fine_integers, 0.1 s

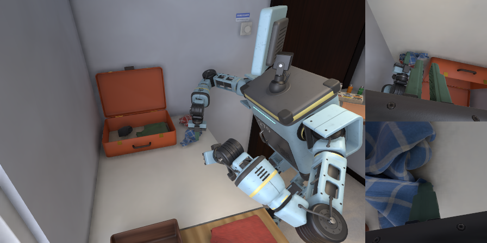R 390 -315 13, 1 -1 -100, -92 39 -1, 0. L 460 89 191, 0 -71 -71, 100 0 0, 12. Base. Camera 734 720 773, -21 -84 -50, -97 26 -3
38956,-31453,1330,-17301,26132,-194,0,46021,8901,19144,17633,17526,-7284,1172,0,0,0

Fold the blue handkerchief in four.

37701,-31022,1030,-17322,26179,-122,11,46027,8884,19156,17633,17525,-7282,1172,8,-6,0
